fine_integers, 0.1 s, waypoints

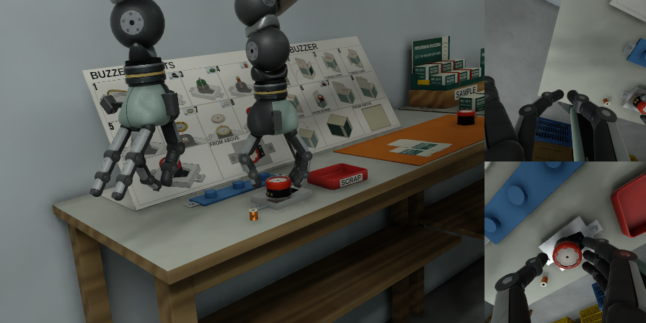R 445 -7 45, 1 0 -100, -74 -67 -1, 56, tips 0 -37 145, 23 35 147, 0 36 146, -23 35 147. L 506 225 105, -1 -1 -100, 0 -100 1, 4, tips 0 12 145, 23 -103 129, 0 -10 147, -23 -103 129. Base. Camera -58 764 318, 58 -78 -25, -81 -58 -9
44455,-673,4542,-28626,12762,-113,5576,0,-3724,14471,2303,3534,14661,0,3622,14641,-2303,3529,14657,50610,22526,10530,31334,-62,-105,434,0,1218,14511,2303,-10258,12914,0,-985,14673,-2303,-10256,12916,0,0,0

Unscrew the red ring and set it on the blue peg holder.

44536,-682,4509,-26742,16410,-133,5604,0,-3857,14472,2303,3609,14658,0,3681,14613,-2303,3563,14661,50610,22500,10526,31335,-62,-105,383,0,1213,14518,2303,-10271,12856,0,-1012,14684,-2303,-10271,12856,12,-48,8
